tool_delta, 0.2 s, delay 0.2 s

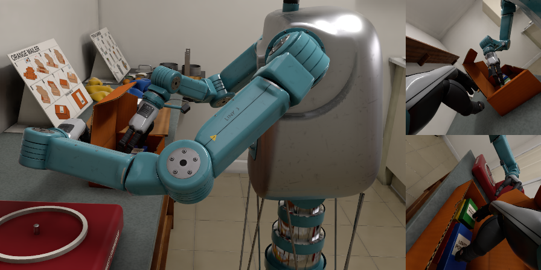R -181 460 1148, -34 93 9, -33 -3 -94, 88, tips 15 -5 124, 21 98 125, 4 98 125. L -269 393 964, 2 78 63, -2 63 -78, 29, tips 15 -24 124, 21 -68 125, 4 -69 125. Base. Camera 1317, 1 33 94, 100 -4 0

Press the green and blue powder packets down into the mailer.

R500500501500500500499t500500501i500499499m500500500 L533488510504495493501t500500500i501499500m500500500 B500500500
